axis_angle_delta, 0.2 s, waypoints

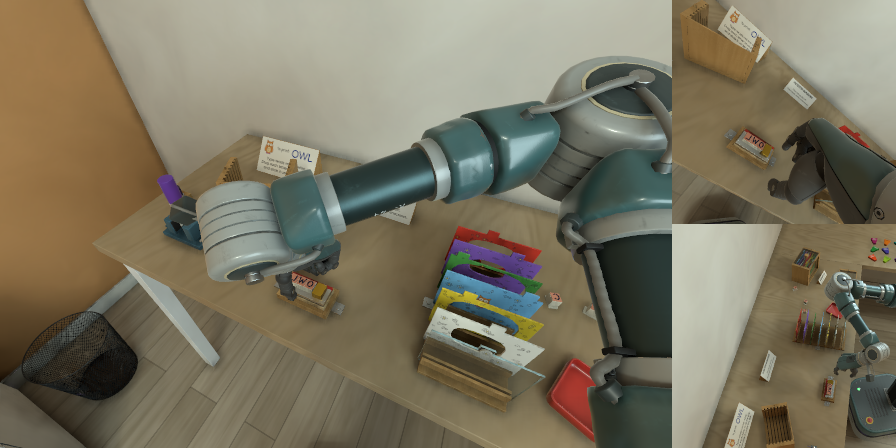R 400 74 947, -5 2 -100, 93 -38 -5, 30, tips 15 15 124, 15 78 125, 7 43 74, -9 40 66, -21 39 60. Base. Camera 135 4 1334, 71 4 -70, 6 -100 0

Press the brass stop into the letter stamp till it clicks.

done
